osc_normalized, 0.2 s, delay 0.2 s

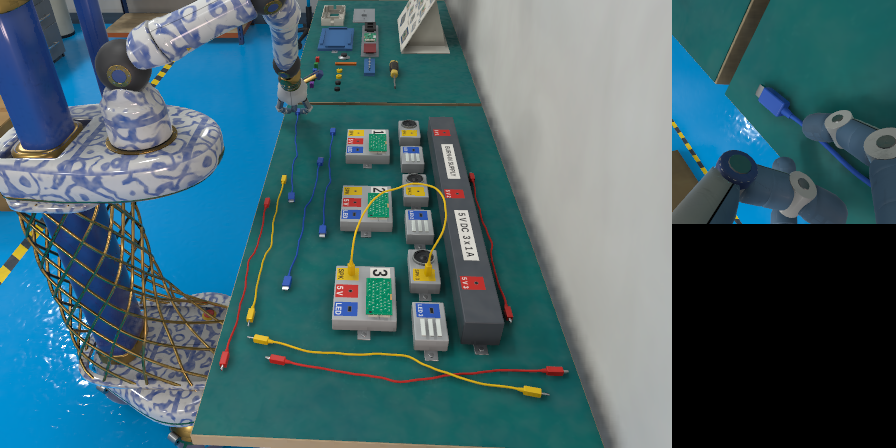R 354 457 47, -3 63 -78, 2 -78 -63, 34, tips 0 28 102, 20 12 147, -20 12 146. Base. Camera 583 -1094 780, -6 79 -61, 100 6 -2

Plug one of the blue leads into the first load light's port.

[0.000, 0.094, -0.038, -0.004, -0.013, 0.042, 0.53, 0.000, 0.000, 0.000, 0.000, 0.000, 0.000, 0.000, 0.000, 0.000, 0.000, 0.000, 0.000]
